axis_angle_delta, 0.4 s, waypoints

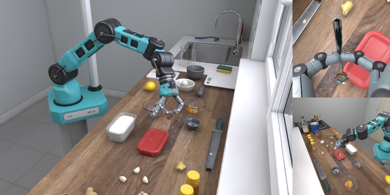R 613 343 146, 61 -8 -79, -15 -99 -1, 0, tips 0 -9 107, 19 83 111, 0 5 109, -19 81 112. Camera 1345 -89 674, -81 35 -47, 40 92 -1

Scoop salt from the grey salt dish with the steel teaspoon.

position: -1.0 8.6 1.0; rotation: -0.11 -0.98 0.16 11.9; thumb: 0.0 0.1 -0.1; index: 0.0 0.0 0.0; middle: 0.0 -0.4 -0.3; ring: 0.0 0.0 0.0
